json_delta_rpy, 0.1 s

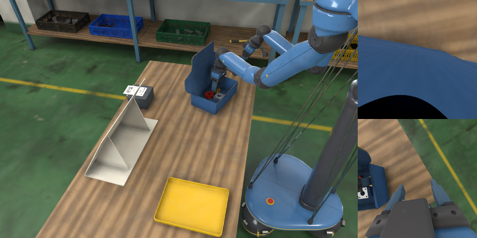R 502 -251 122, 42 -4 -91, -8 -100 0, 69. L 567 -45 32, 10 -1 -99, -9 -100 0, 43. Base. Camera 28 1171 1027, 40 -61 -69, -85 -52 -4

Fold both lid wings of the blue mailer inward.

{"left": {"position": {"x": 0.1, "y": -0.1, "z": 10.3}}}
